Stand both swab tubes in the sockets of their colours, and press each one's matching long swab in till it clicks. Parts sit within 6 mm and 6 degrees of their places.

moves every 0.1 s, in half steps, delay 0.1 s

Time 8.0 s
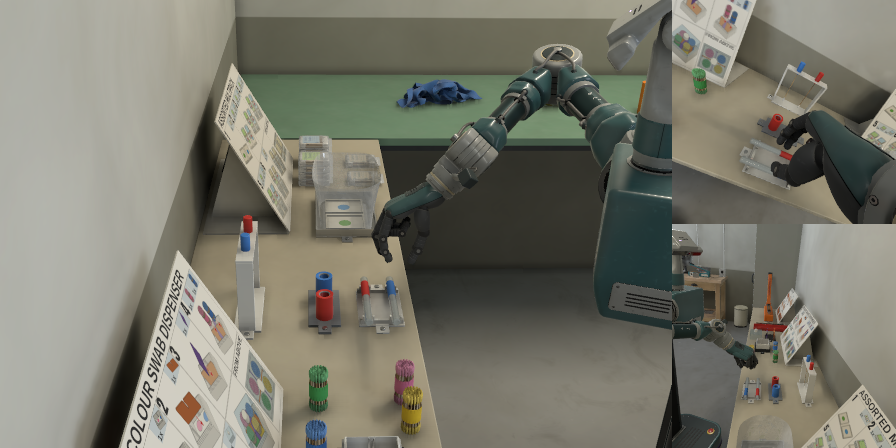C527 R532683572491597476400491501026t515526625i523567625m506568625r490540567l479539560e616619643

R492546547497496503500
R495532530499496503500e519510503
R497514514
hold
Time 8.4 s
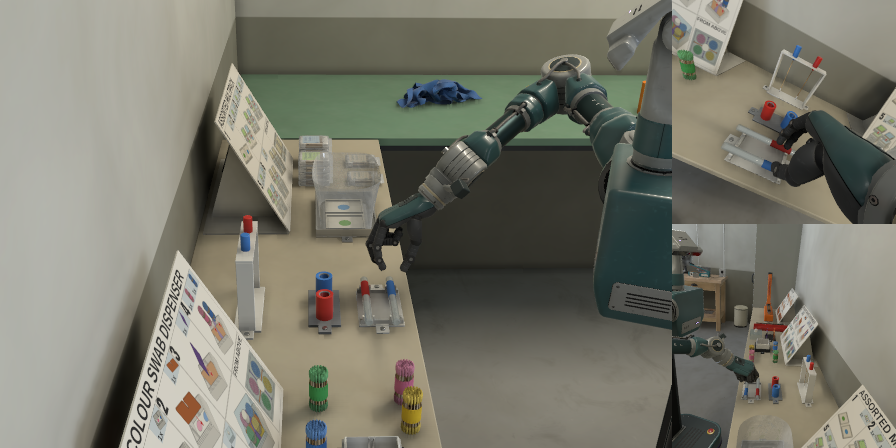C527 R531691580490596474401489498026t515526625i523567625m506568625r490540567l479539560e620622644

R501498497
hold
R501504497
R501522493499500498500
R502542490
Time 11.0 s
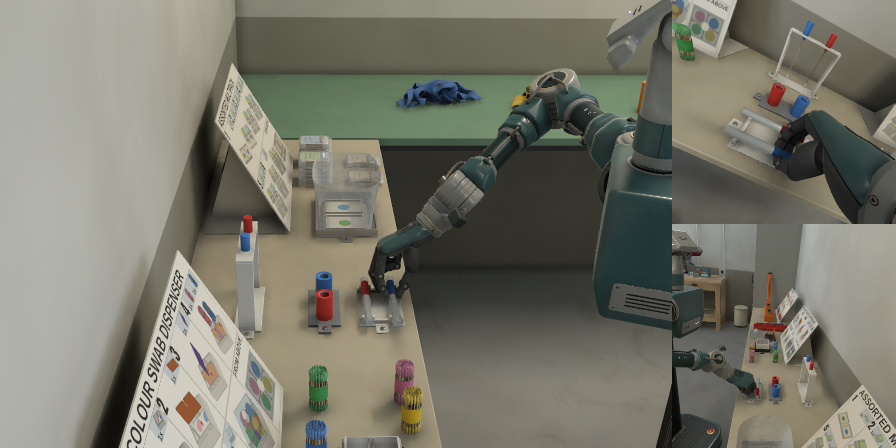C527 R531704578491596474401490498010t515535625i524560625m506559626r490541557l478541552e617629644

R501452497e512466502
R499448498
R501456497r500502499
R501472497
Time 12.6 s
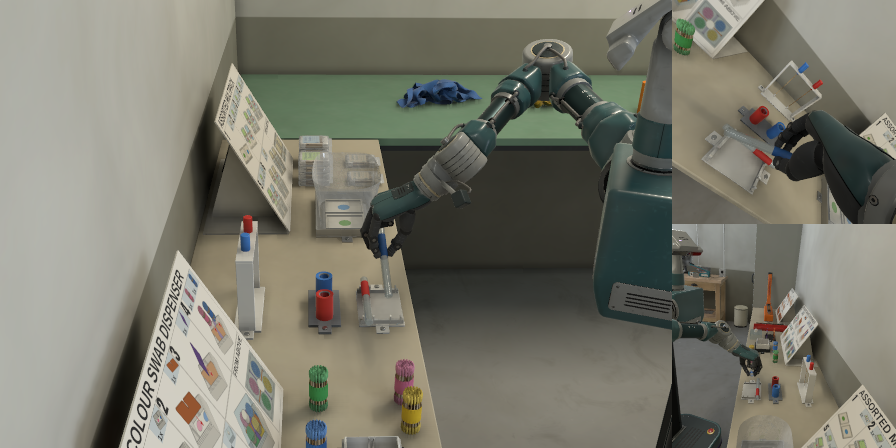C527 R525679578483597517402486484009t515535625i524560625m506559626r490543556l478542551e604610638

R487470484537492506500
R484472483539492505500
R482474484540492507500
R477476486538494508500
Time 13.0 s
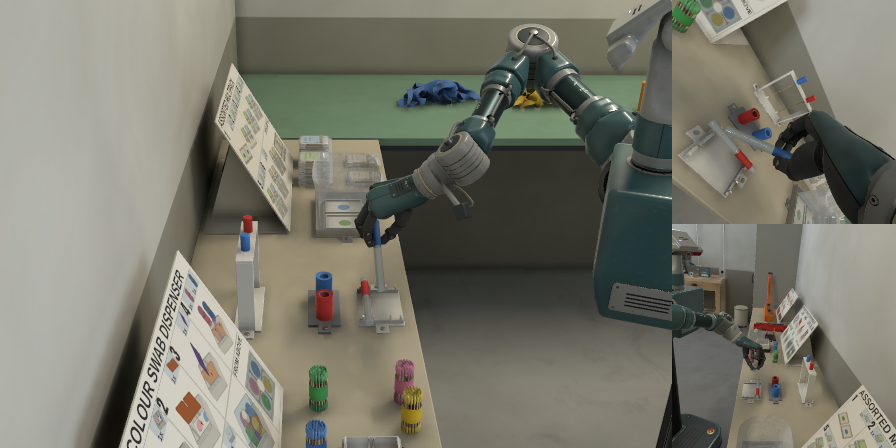C527 R522674576478590538404487476009t515535625i523560625m506559625r490543556l478542551e592602631

R476480489537494506500e451468456
R473484492537494506500e452470453
R468488492538492508500e452476453
R465492495538492508500
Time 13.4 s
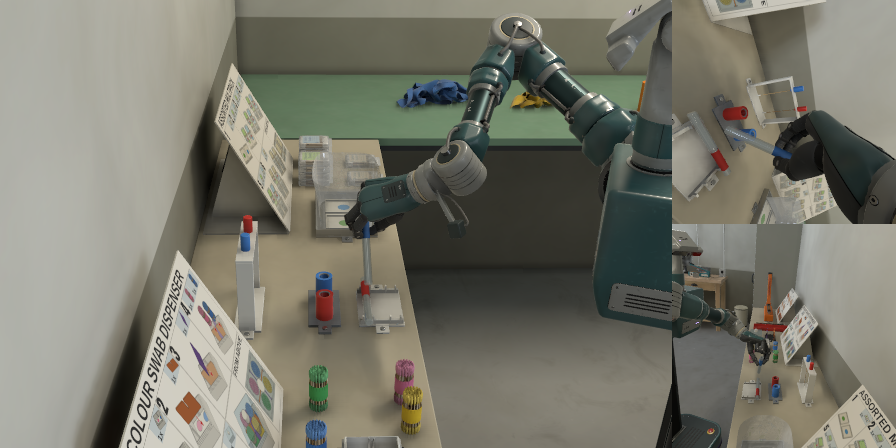C527 R516670575472575559406490468009t515535625i523560625m506559625r490543556l478542551e582596621

R462494499538492508500
R459498500537494506500
R458502503537494506500
R458504503535494507500e463514468
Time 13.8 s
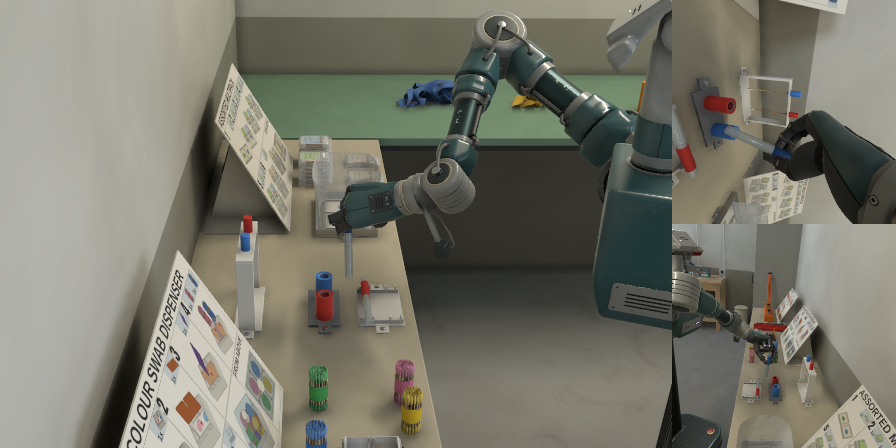C527 R507668576465555575408495461009t515535625i523560625m506559625r490543556l478542551e573595612

R463506505533494506500e469528483
R473504503526494504500e478530494
R481504502517496504500e487524499
Re494514501
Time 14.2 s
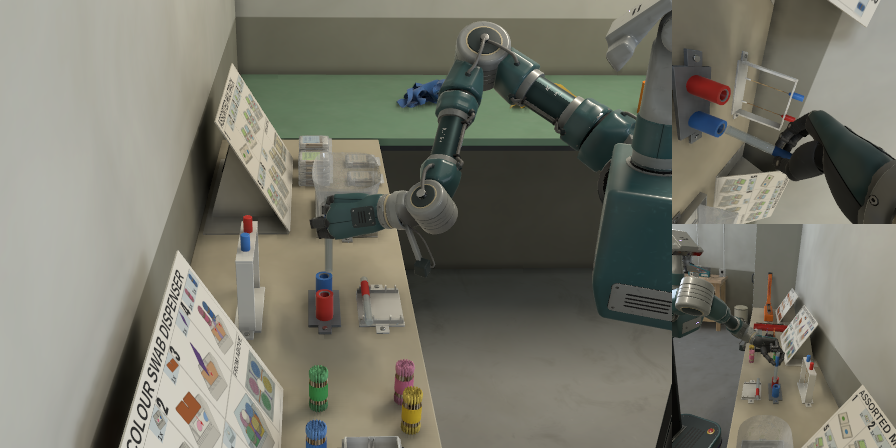C527 R500668577460537584410500457009t515535625i523560625m506559625r490543556l478542551e568600609

hold
R501498497
R501500497502500499500
hold
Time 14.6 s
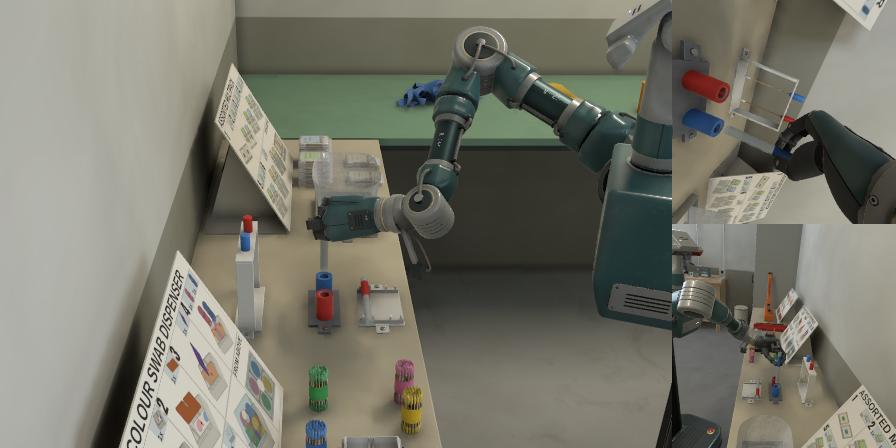C527 R499669577459536584410500456009t515535625i523560625m506559625r490543556l478542551e568601609

hold
R501508502502500499500t500513496i499494499m500495498e498514505
R501518502504500498500e495526509
R501526502e493534509
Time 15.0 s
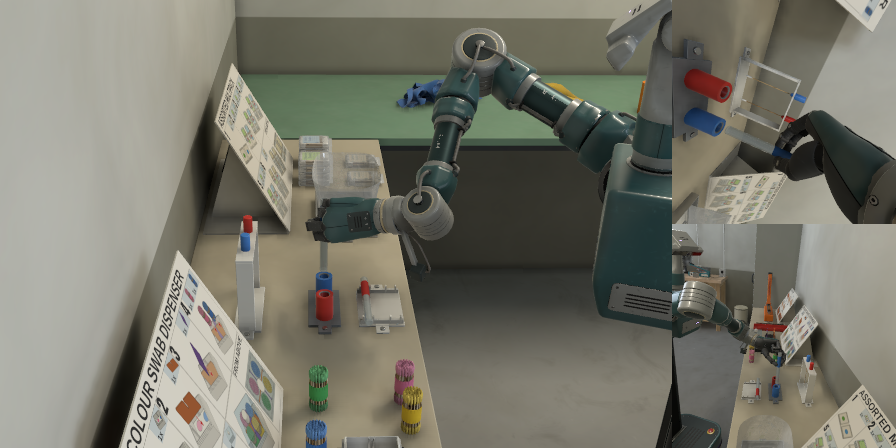C527 R499671578460534585410502456009t515535625i523560626m506559626r490543556l478542551e567603610

R502524499e496532510
R501514497e496524506
R503508497
Rt504512496m500494497
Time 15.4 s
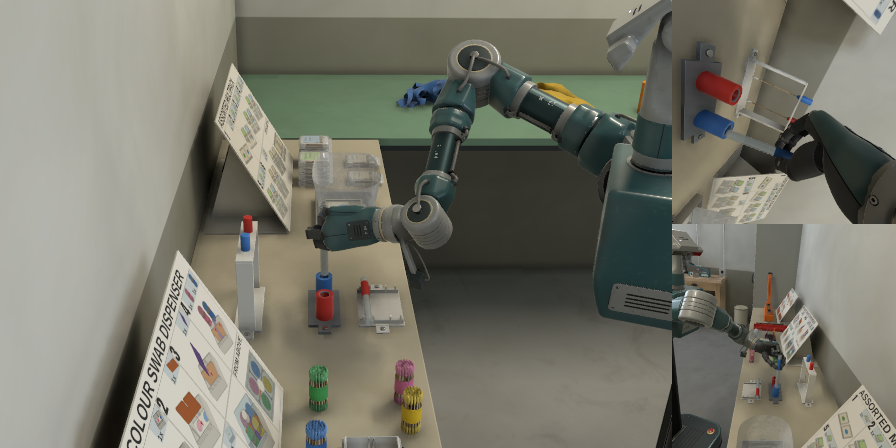C527 R499673578459534585410502456009t513535624i523560626m506559626r490543556l478542551e566608611

hold
R503504501
R503498501
R502492499
R502492499t505512497i499493498
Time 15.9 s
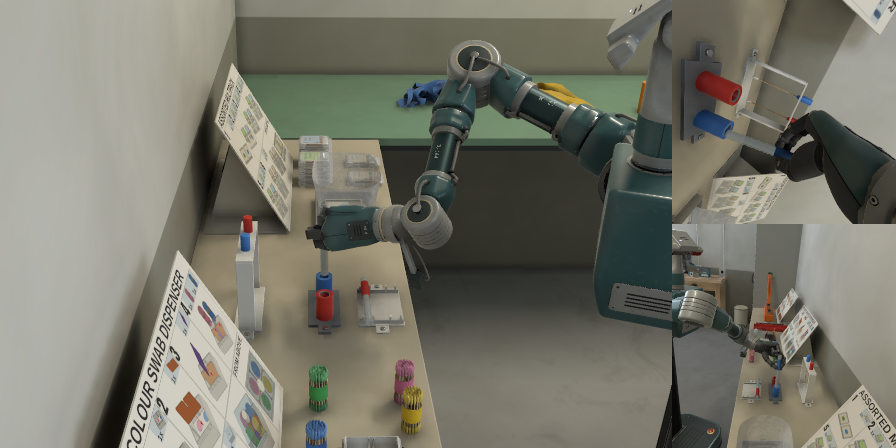C527 R499673578459534585410502456009t514535624i523560626m507559625r490543556l478542551e567607611

hold
hold
hold
R501496497497500499500t501513496i499492497m500495498
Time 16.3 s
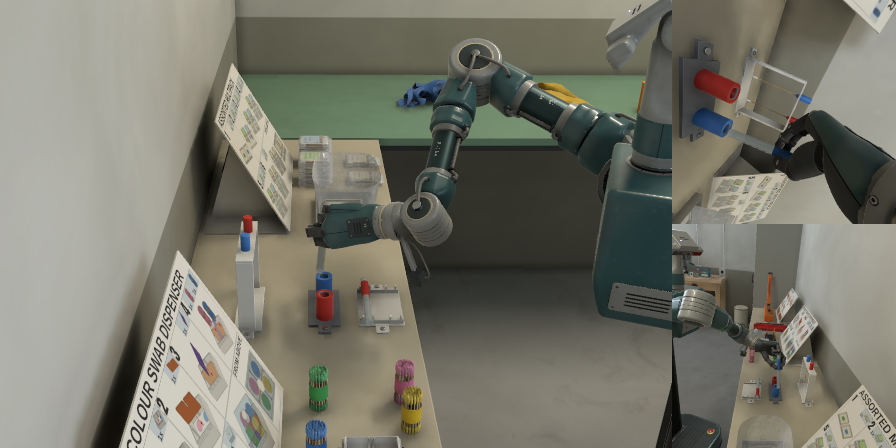C527 R499672578460534585410502456009t516535625i523560626m507558625r490543556l478542551e567607611

R499494498494500496500
R499494498491500493500
R499494498491500493500
R499496498491500495500
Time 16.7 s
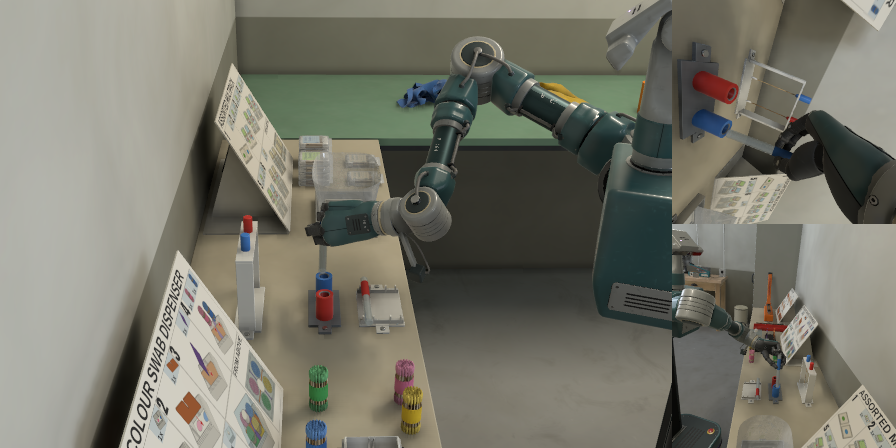C527 R499672578461540583410503456009t515535625i523560626m507559625r490543556l478542551e569606613

R499498498491500495500
R501508497
R501516497
R501516497
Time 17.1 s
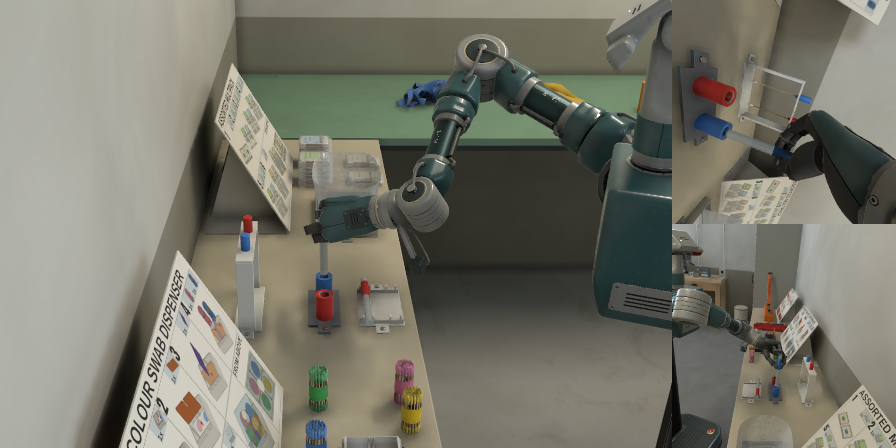C527 R498673578462545581410504456009t515535625i523560625m507559625r490543556l478542551e570607614

hold
hold
hold
R504514498501500502500e497504499
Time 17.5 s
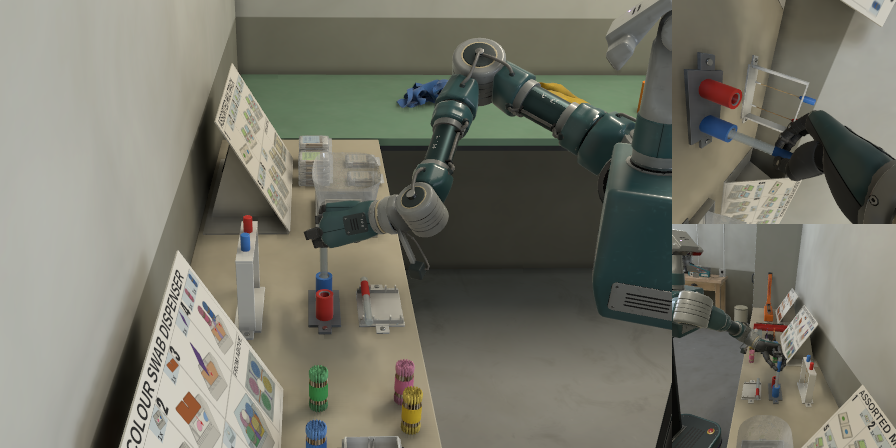C527 R498674578462545581410503456009t515535625i523560625m507559625r490543556l478542551e569607614

R504530498500500504500
R504540498
R501540497
R501532497
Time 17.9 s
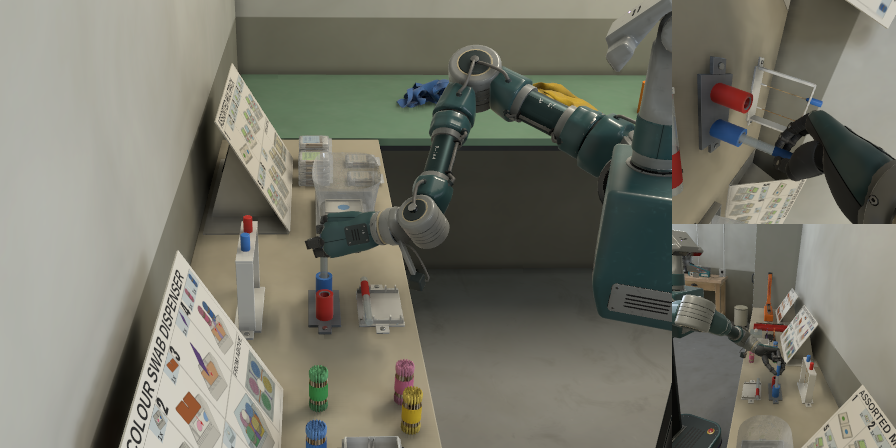C527 R499681578461544581410502456009t515535625i523560625m507559625r490543556l478542551e567612614

R501524497
R502514499
hold
Rt503513496m499495498
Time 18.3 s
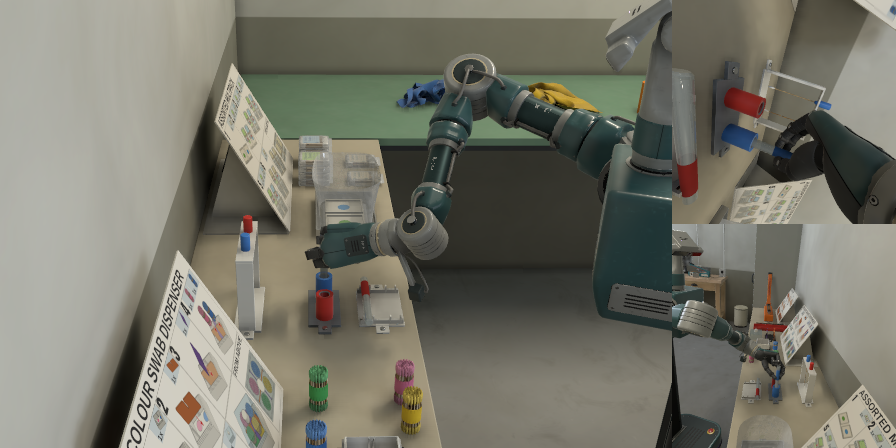C527 R499685578461544581410502456009t515535625i523560625m507559625r490543556l478542551e566615613

hold
Rt503510497i499495498m499496499
R501500497t501503499i500498499m500499499
R501502497t500499500i500501500m501500500
Rt500499500i500501500m501501500
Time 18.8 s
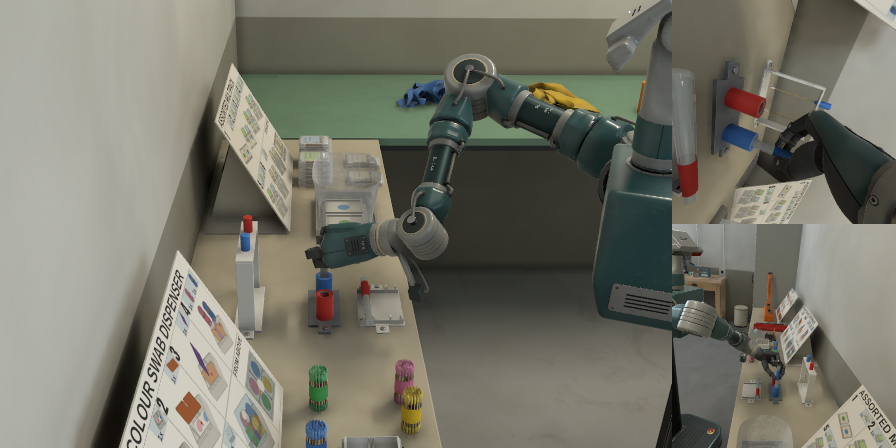C527 R499685578461544581410502456011t515534625i523560625m507559625r490543556l478542551e566615613

Rt500499500i500502500m500502500
Rt500498500i500502500m500503500
Rt500494500i500505500m500506500r500499501l500499501
Rt500493500i500506500m500507500r500499502
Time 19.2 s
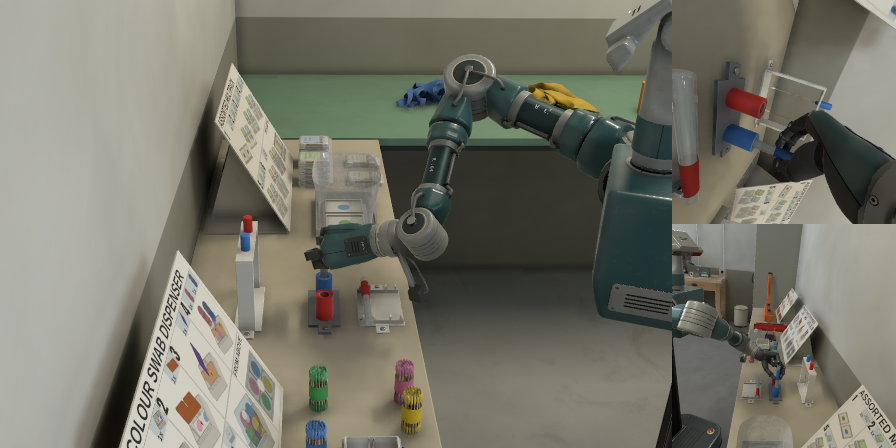C527 R499685578461544581410502456017t514531625i523564625m507563625r490543556l478542551e566615613

Ri500504500m499505500r500498506l501498505
Rr500499504l501499504
Rl501499506
Rr500498503
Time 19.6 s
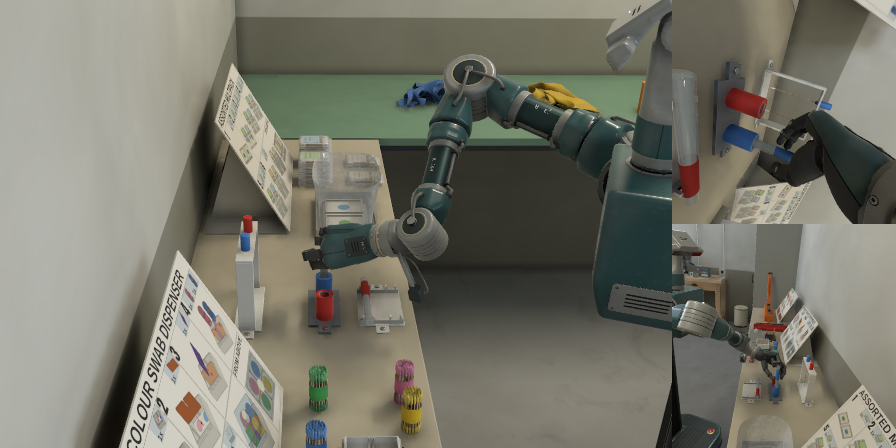C527 R499685578461544581410502456027t514526625i523567625m506568625r490541561l479540556e566615613

R501498497r500498503l500499503
R506494484t501500500r500499503
R516486467l500500501e488490483
R531478461496500500500e495482487
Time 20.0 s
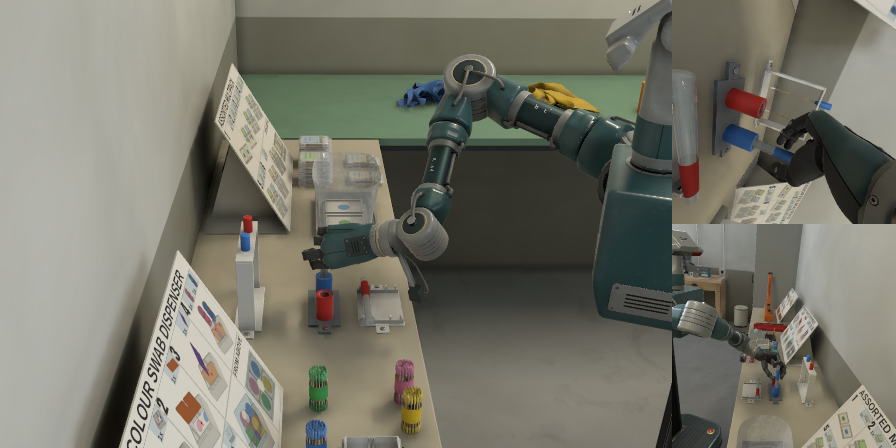C527 R499684577461544581410502456027t515526625i523567625m506568625r490539564l478539559e565614612

R546472465488502498500r500501501
R562472482477506497500r500501501
R575470497467508494500r500501501
R563478506463508494500
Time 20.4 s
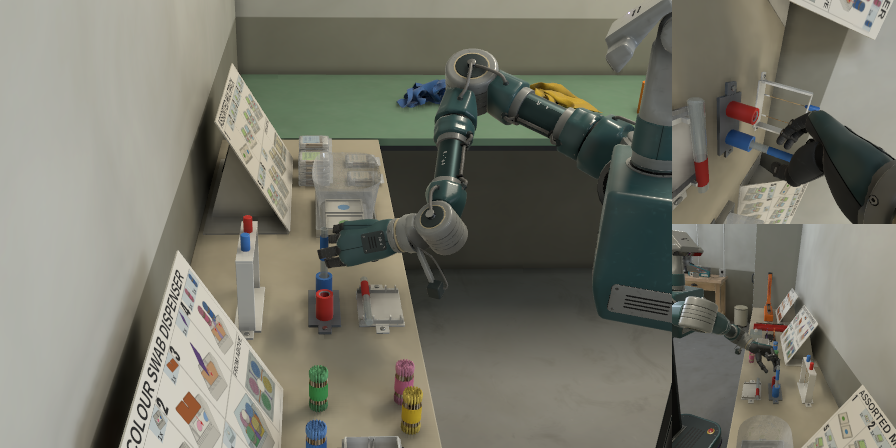C527 R512679571465557574409497459027t515526625i523567625m506568625r490540565l478539559e570611617

R540492507462508492500e552502552
R516504506462510492500e548506547
R503510507460510493500e545516539
R501512508460508493500
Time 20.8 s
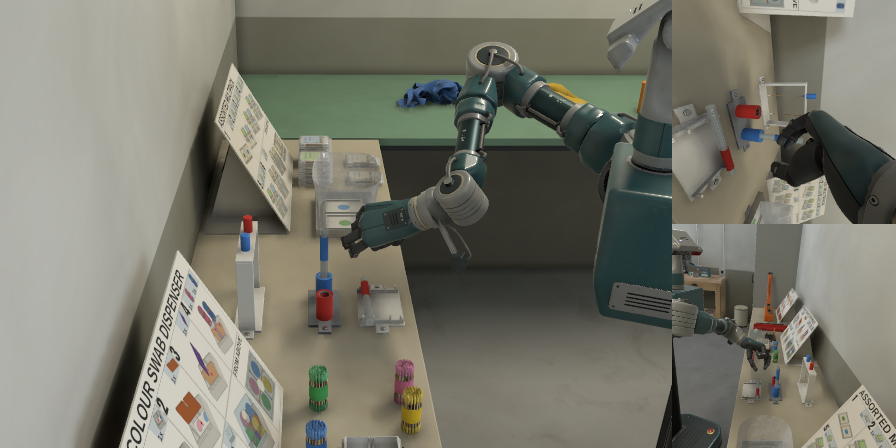C527 R517679573472575560407492465027t515526625i523567625m506568625r490540566l478539559e580613626

R500510511460508493500
R500512511461508495500
R500512511461508495500
R502512510460508493500
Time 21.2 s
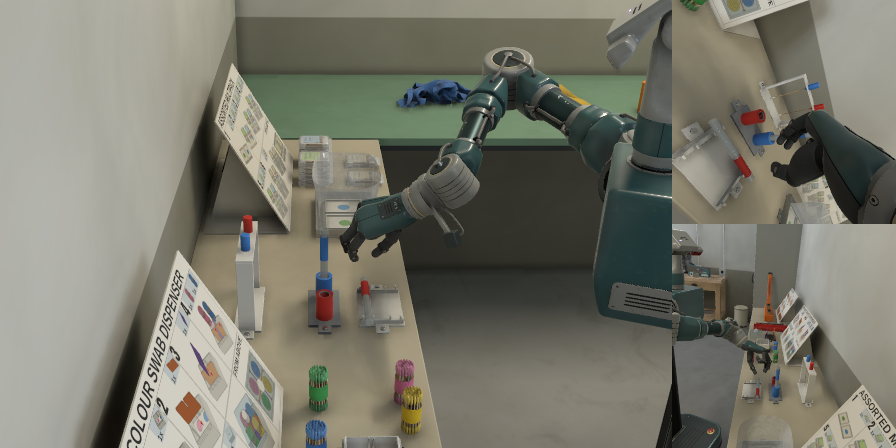C527 R517682574479590538404488474027t515526625i523567625m506568625r490540566l478539559e590618634

R503512512460508493500
R501514513461508495500
R500514511461508495500e545516520
R500514511460508493500
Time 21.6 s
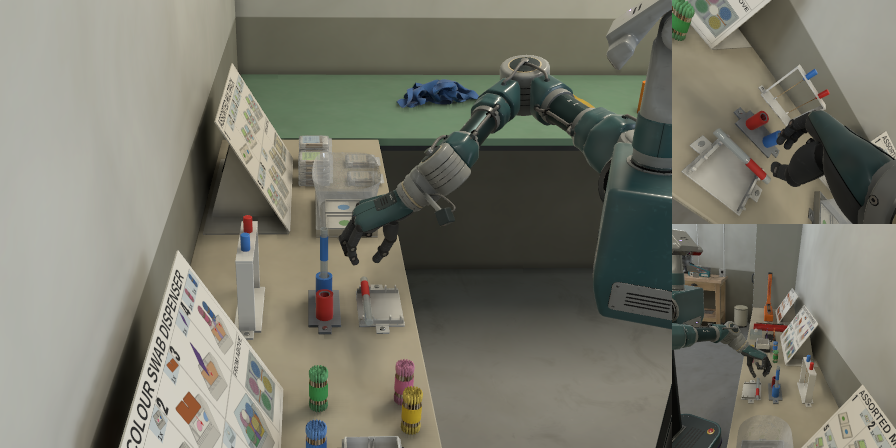C527 R518686576485598512402487483027t515526625i523567625m506568625r490540566l478539559e600622639

R500512511462508492500
R503514512463508494500
R504514509465508495500
R503512507472506497500
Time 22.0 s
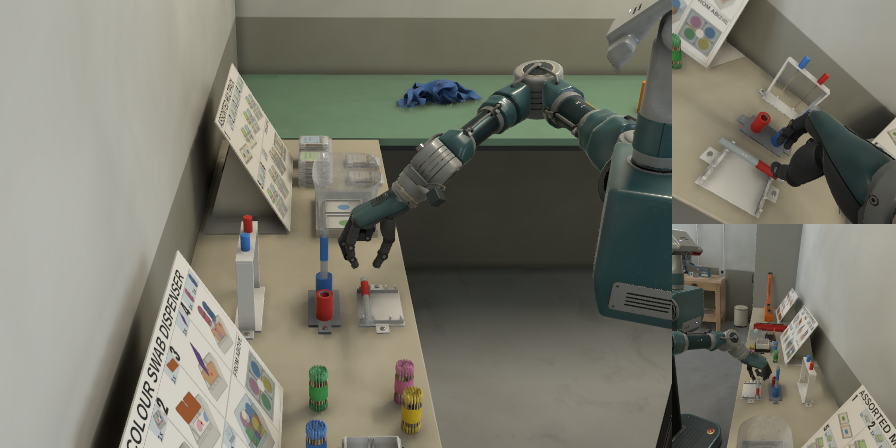C527 R518689578490598486401489492027t515526625i523567625m506568625r490540566l478539559e608626642

R502508504481504497500
R501504502488502498500
hold
R501500497
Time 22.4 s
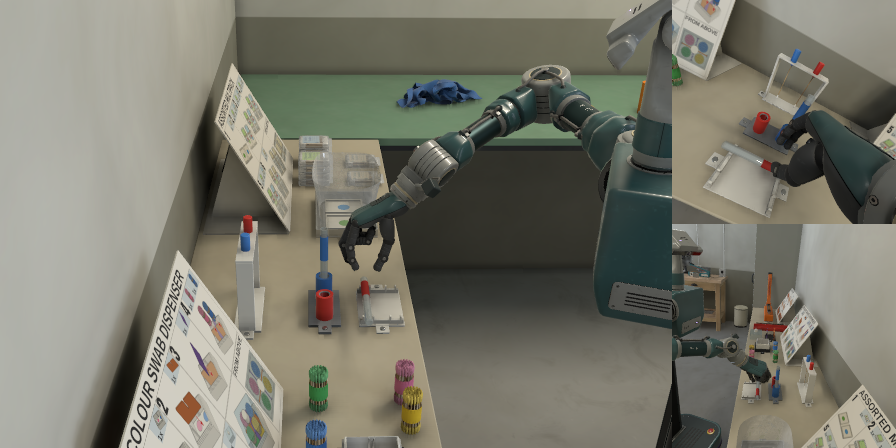C527 R518690578492596473401490496027t515526625i523567625m506568625r490540566l478539559e610627643

hold
hold
R500514496
R502536495500502500500
R502552495
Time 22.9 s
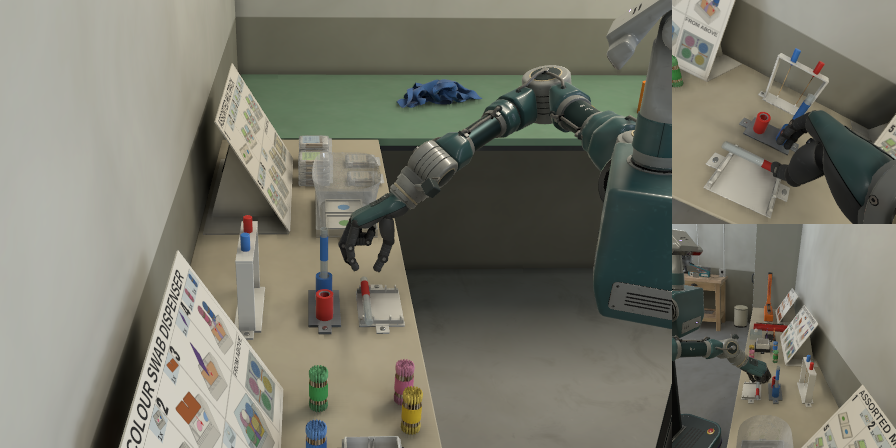C527 R518692578491596473401490496027t515526625i523567625m506568625r490540566l478539559e610629643

R500552496t500502500i500499500m500498500
R500546496t500506500i500495500m500495500
R501538497t500506500m500495500e492516497
R502526499t500506500i500495500m500495500
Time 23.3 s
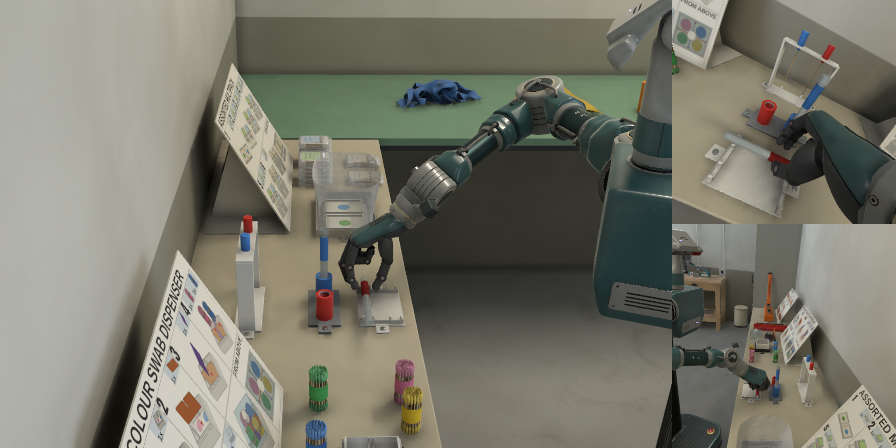C527 R518703578491596473401490497018t515530625i523564625m506564626r490540566l478539559e608634642

R502512499502500499500t500506500i500495500m500495500
Rt500501500i500495500m500494500
Ri500494500m500494500
R500500496t500505498i500499499m500499499
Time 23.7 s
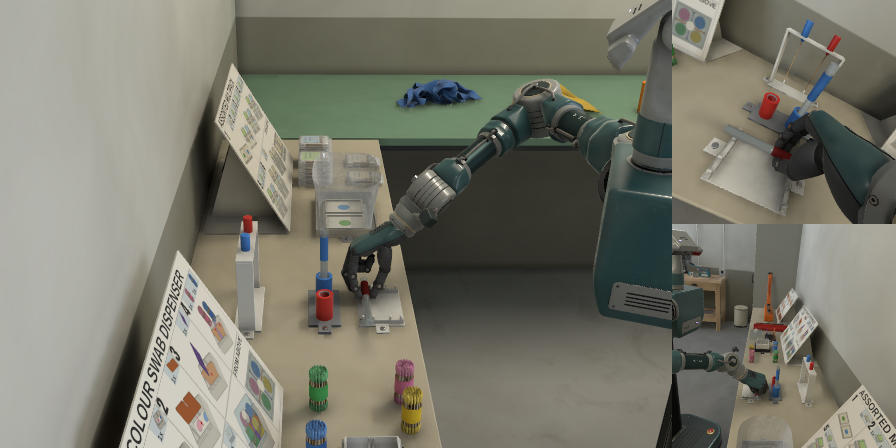C527 R518705578492596474400491497012t515532625i524559626m506559626r490540566l478539559e607634642

Rt500512497i500498499m500499498r500500499l501500499
Rt501516495i499497498m500497497r500500497l501500497
R501490497t501514496i499495498m500495498
R501478497r500500497l501500497
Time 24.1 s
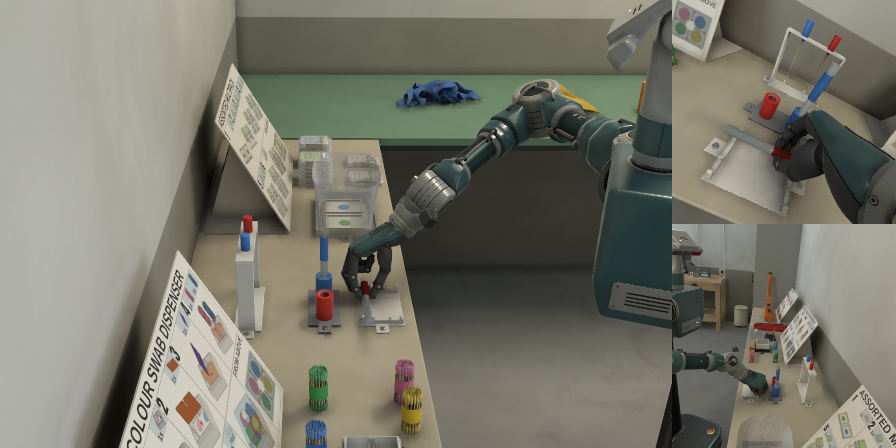C527 R518705578492596474400491497010t515534624i524559625m507559625r490540563l479539557e607634642

R501462497i499494498r500500497
R501452497m499494497l500500498
R501450497r500500497l500500498
R501458497
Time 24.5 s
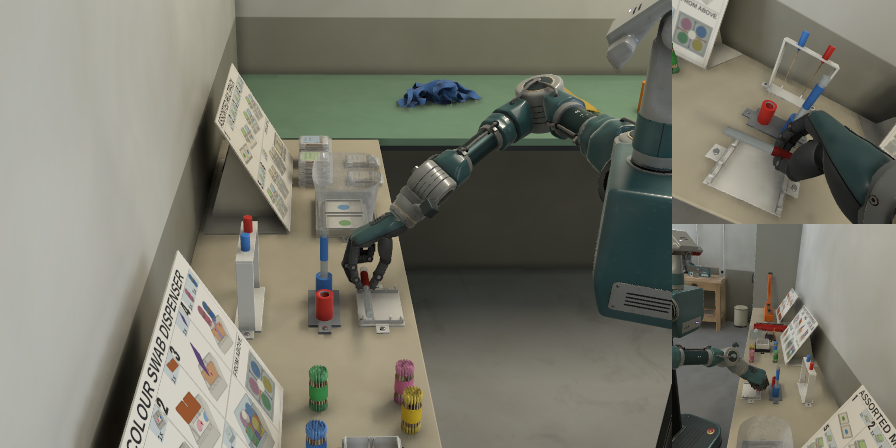C527 R518696578492596474401491497010t515535624i524560625m506559625r490540560l479539554e609630643

R501472497m500495498r500501497l500501498
hold
hold
Rr499501499l500501499
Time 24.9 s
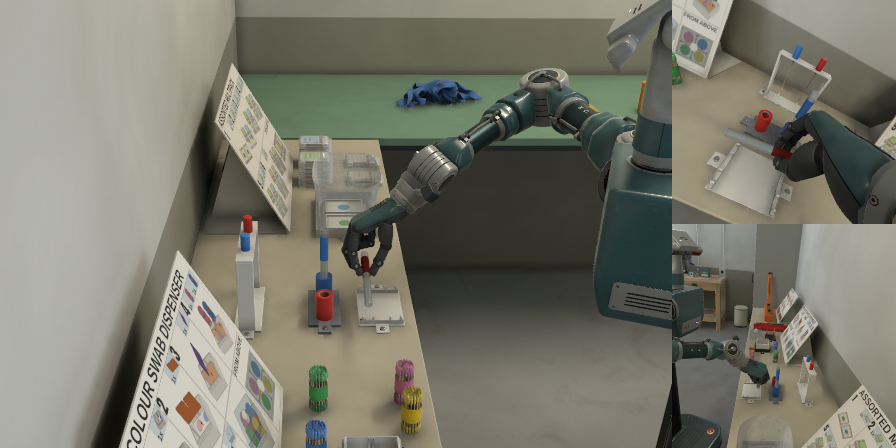C527 R518692578492596474400491497010t515535624i524560625m507559625r490541557l479540552e609629643

hold
R498492496505500502500
R496484495515498504500t502512496r500501499l500501499e490484498
R492472492526496504500
R491464489533494506500
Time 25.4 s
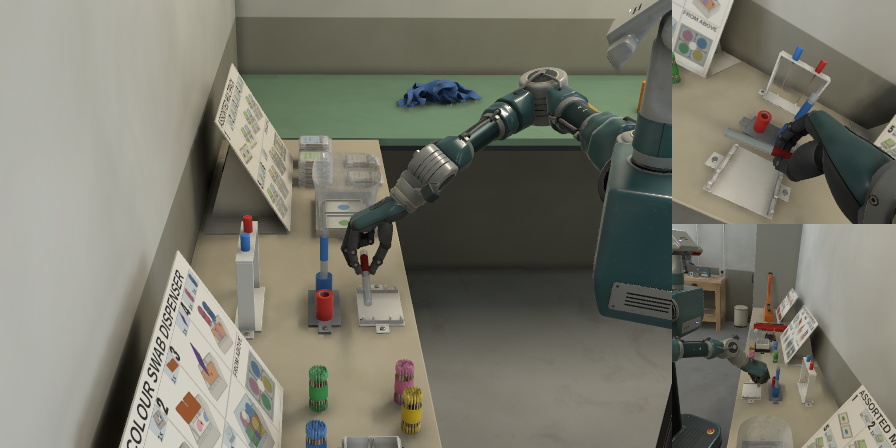C527 R517690578490598480401489495010t515535624i524560625m507559625r490542556l478542551e607626642

R489460485535494507500
R490460482538494508500
R491462480537492506500
R491464480537492506500
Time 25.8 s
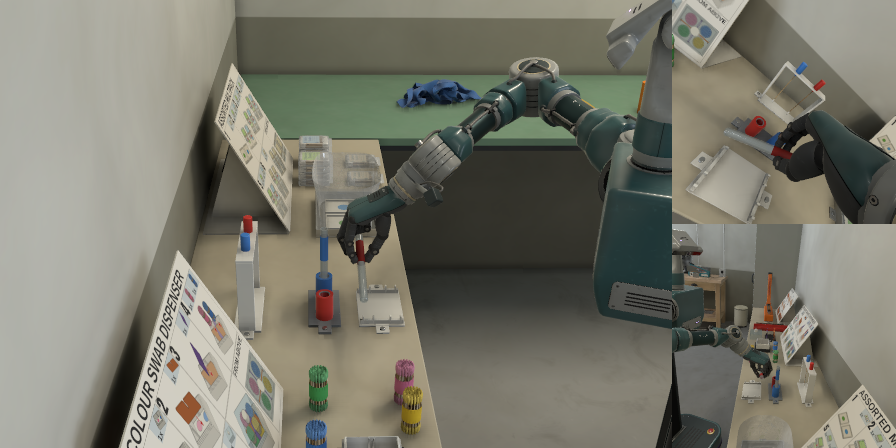C527 R515683576486599505402486488010t516535624i524560625m507559625r490542556l478542551e599620638

R492468477537494506500e454460474
R492468475538494508500
R492470475538494508500
R492474475537492506500
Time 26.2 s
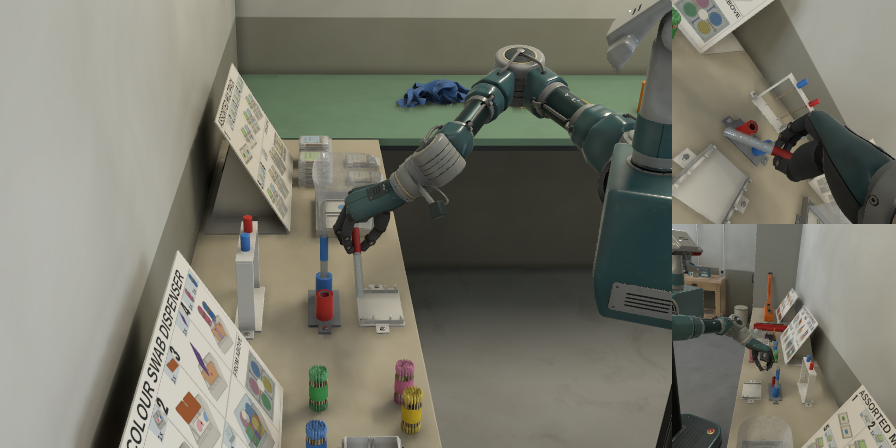C527 R513676573480593530403486479010t516535624i524560625m507559625r490542556l478542551e588613632

R489478474537492506500
R485478476537494506500
R485482474538494508500
R483486475538494508500
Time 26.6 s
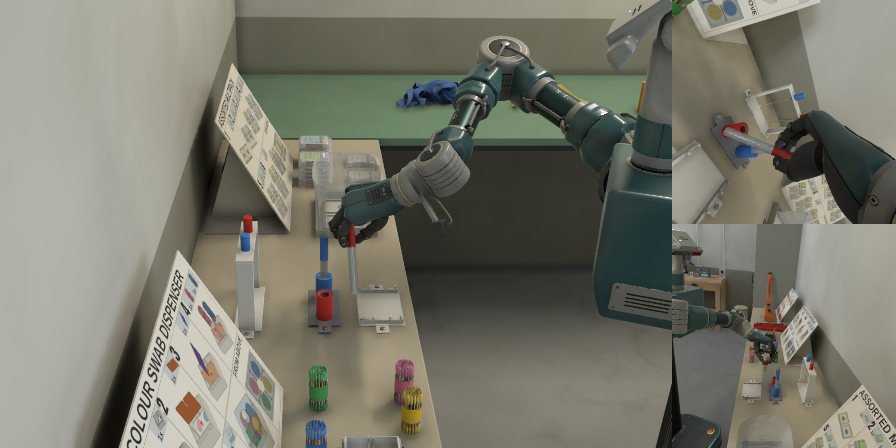C527 R509670569473579554405488470010t516535624i524560625m507559625r490542556l478542551e578607623

R483492475537494506500e450478445
R480494478537494506500e454478443
R480496478538492508500e458482442
R477500477538492508500
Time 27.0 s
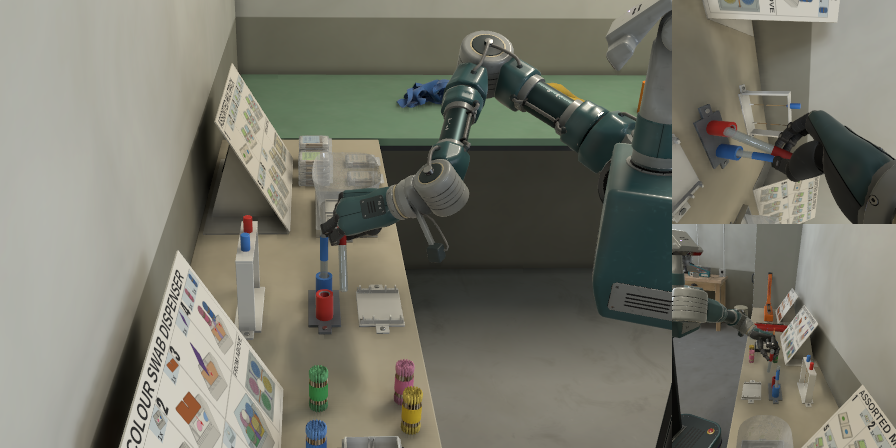C527 R506668565467563570407492463010t516535624i524560625m507559625r490542556l478542551e568603611

R478504479535494507500
R480506483530494505500
R484506487524496505500
R489504489519496503500e482512477
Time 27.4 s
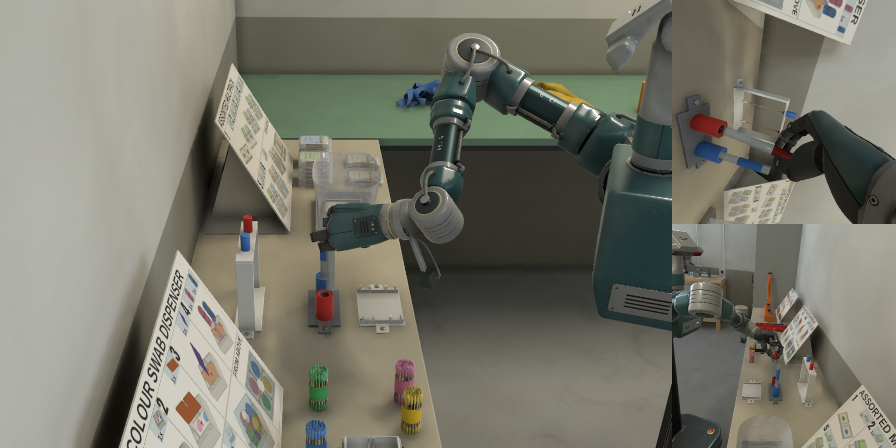C527 R500669562460542582410497458010t516535624i524560625m507559625r490542556l478542551e561603601

R494502492512498502500e489516494
Re496510500
hold
hold
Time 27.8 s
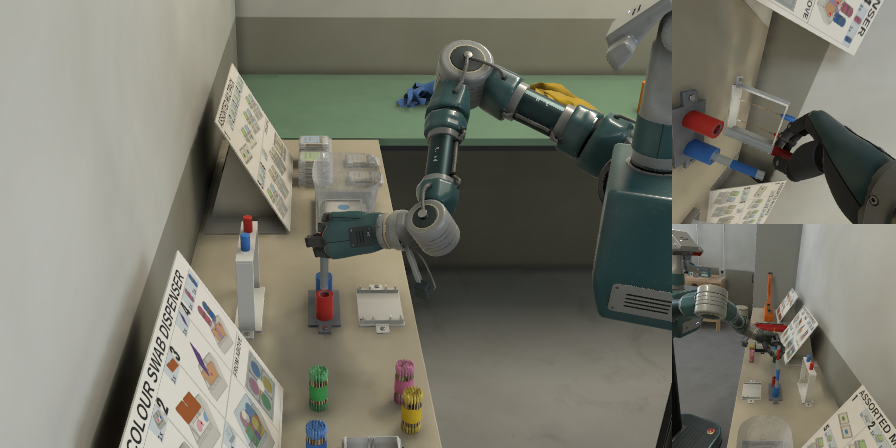C527 R499669561459538583410499457010t516535624i524560625m507559625r490542556l478542551e560605599

R502508499502500499500
R503518501e496522506
R502526499501500497500e494536511
R500524500e495540513
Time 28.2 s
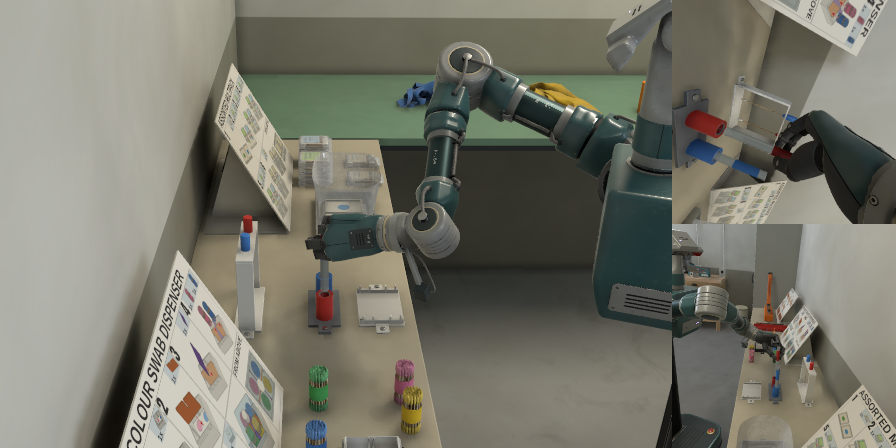C527 R499671562460537584410500457010t516535624i524560625m507559625r490542556l478542551e559608600

R501514497
hold
hold
R501500497
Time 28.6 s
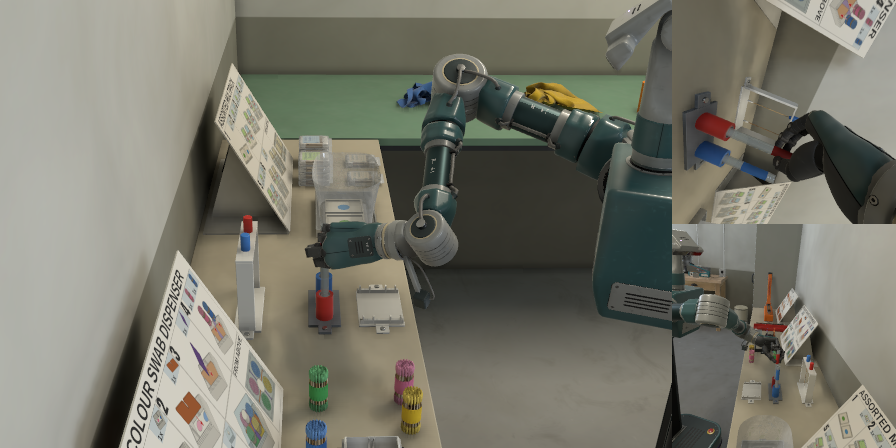C527 R499674562460538584410500457010t516535624i524560625m507559625r490542556l478542551e559611601

R501502497
R501514497
R501528497
R501538497e493540505
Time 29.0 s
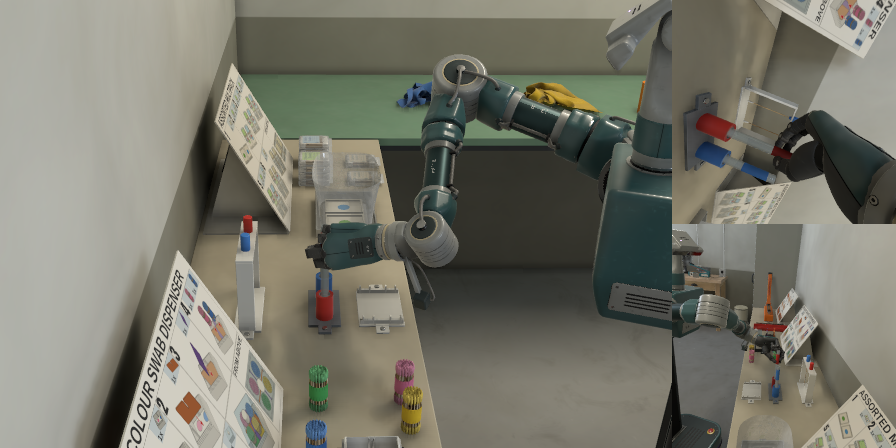C527 R499676562460538583410500457010t516535624i524560625m507559625r490542556l478542551e558613601

R499540498e495550509
R502534499e498544510
R502524499e497526499
R501512497
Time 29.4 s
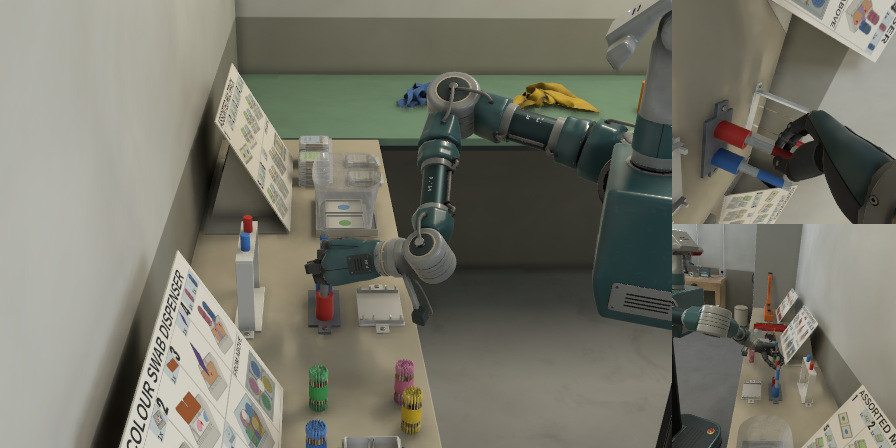C527 R499684562460538584410500457010t516535624i524560625m507559625r490542556l478542551e557621602

hold
R501500497
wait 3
R501502497t501506498i499496499m500498499
Rt501500500i500499500m500499500
R501502497t500499500i500501500m500501500
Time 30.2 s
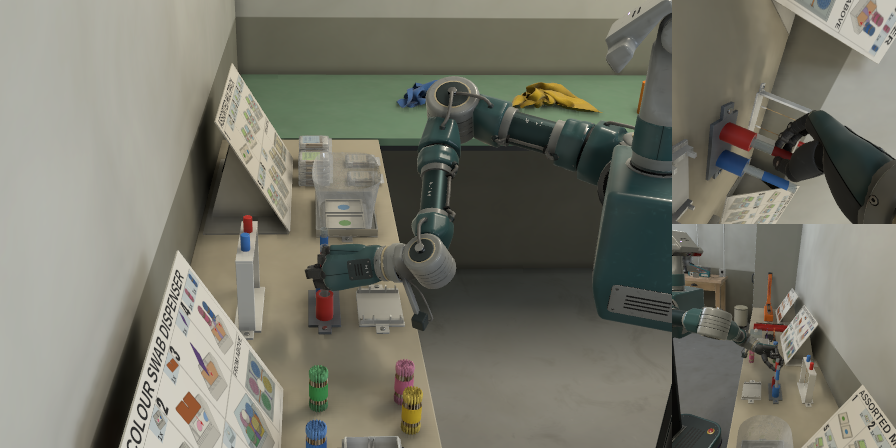C527 R499685562460538583410500457011t515533625i524560626m507559625r490542556l478542551e557622601

Rt500499500i500502500m500502500
Rt500499500i500503500m500503500
Rt501498500i500503500m500503500
Rt500494500i500506500m500506500r500500503l501498502
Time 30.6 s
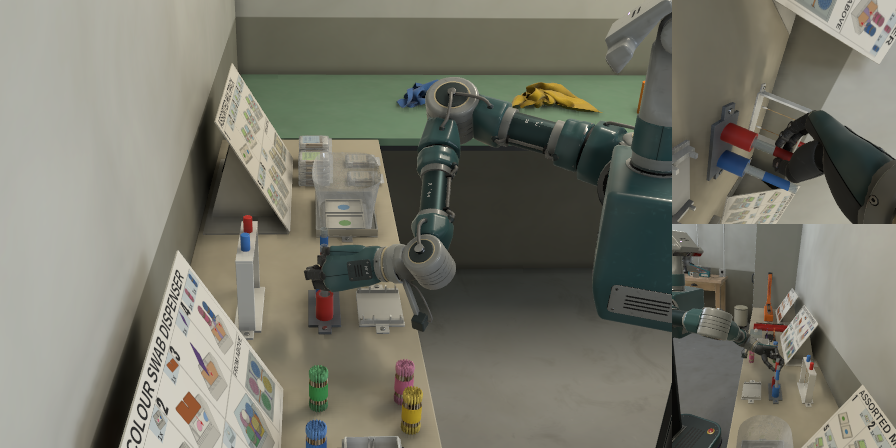C527 R499685562460538583410500457016t515532625i524563625m507562625r490542556l478542551e557622601

Rt500494500r500499504l500499503
Rr500497504l501498506
Rr500499505l500499504
Rm500501500r500500504
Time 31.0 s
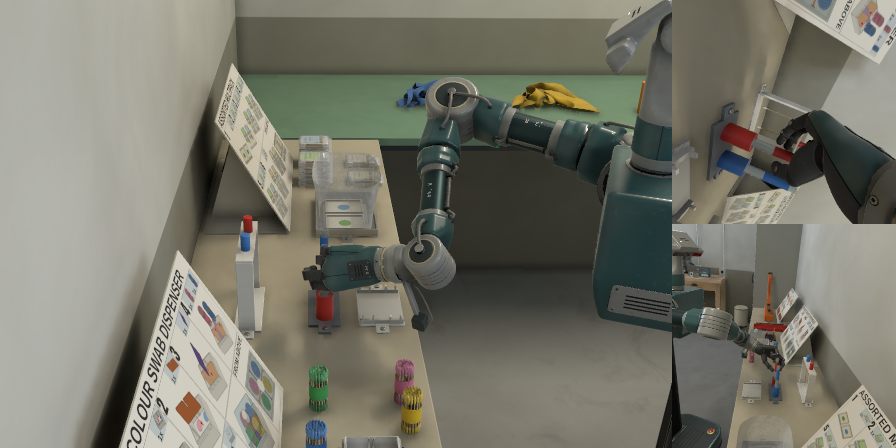C527 R499685562460538583410500457026t515526624i524568625m507567625r490540561l478540556e557622601

Rr500501503l500500502
Rr500500502
R508494483r500500502
R515486468t500499500i500501500m500501500l501500501
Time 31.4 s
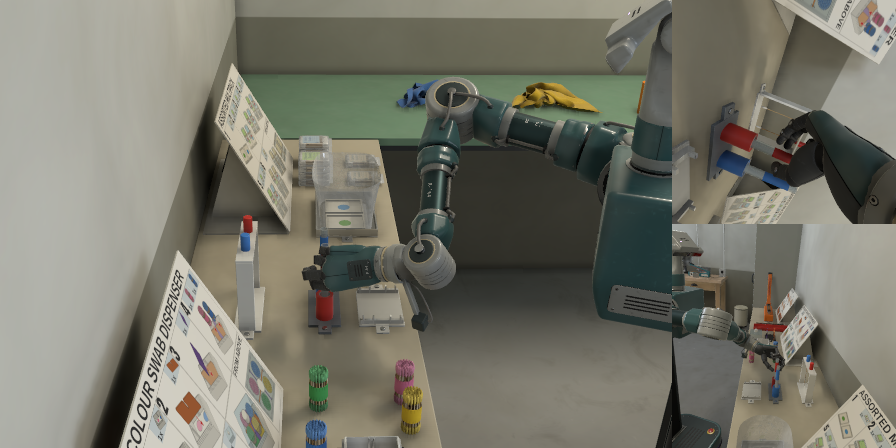C527 R500684561460538584410500457027t515526624i524568625m507568625r490541565l478540558e557622601

R516474461496502500500
R512462467488506498500
R502446480480510498500
R492432492472512497500e515472520
